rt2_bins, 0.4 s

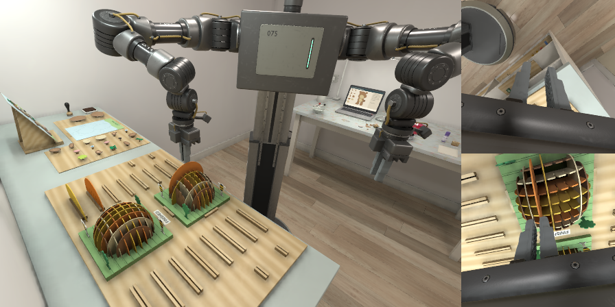R 380 -317 180, 0 0 -100, 59 80 0, 7. L 455 273 243, 0 0 -100, 100 0 0, 22. Base. Camera 1065 -98 613, -86 -8 -50, -12 99 5

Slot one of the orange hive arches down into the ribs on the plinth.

0 126 125 109 128 128 128 236 128 128 128 128 128 128 205 128 128 128
